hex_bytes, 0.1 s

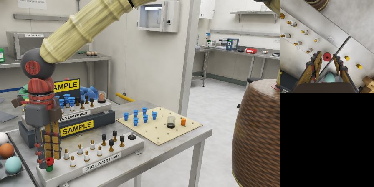R -256 391 556, 1 100 0, -20 0 -98, 39. Base. Camera 1319, 1 31 95, 100 -5 0

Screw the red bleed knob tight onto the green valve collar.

8008008007FE7FC7EAB53800800800
